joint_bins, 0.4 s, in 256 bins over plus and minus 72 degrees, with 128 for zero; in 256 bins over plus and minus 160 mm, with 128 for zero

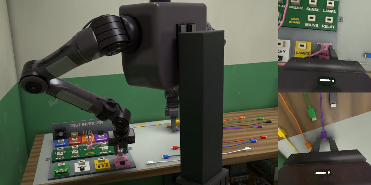R joints 36 75 -78 89 -49 -11 -124, 341 -449 858, 0 0 -100, -67 74 0, 30. L joints 65 25 -130 114 -13 -57 109, 296 0 893, 39 -28 -88, -58 -82 0, 28. Torso joints 904. Base. Camera -612 840 1442, 66 -71 -23, -74 -67 -5

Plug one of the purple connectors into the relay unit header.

128 127 128 127 129 128 127 69 128 128 128 128 128 128 128 64 128 128 128 128
